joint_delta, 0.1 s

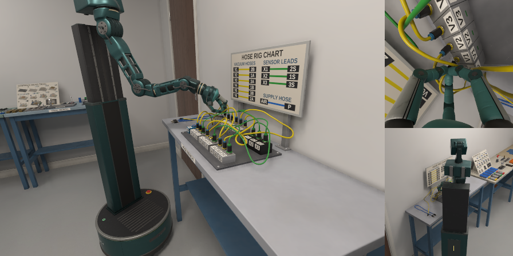R joints -21 20 81 10 -33 -150, 602 279 1003, 30 61 -74, -95 9 -31, 2, tips 0 -10 151, 6 3 149, -10 6 151. Torso joints 809. Base. Camera 1156 -603 1230, -63 71 -30, 76 65 -6

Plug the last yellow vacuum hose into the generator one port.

R497501480490513510498t500504498i498499499m504498498 B500500500
